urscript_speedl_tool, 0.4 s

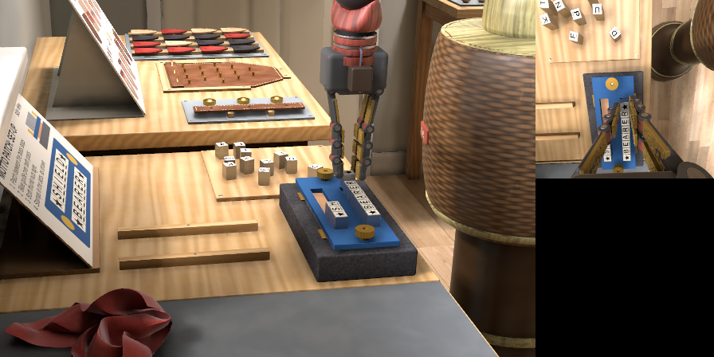R 131 470 1284, 0 100 1, 98 0 18, 18. Camera 555, 1 36 93, 100 -1 0

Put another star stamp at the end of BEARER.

speedl(in_tool([-0.001, 0.004, 0.010, 0.00, 0.00, -0.02]), a=5)
rq_move(231)
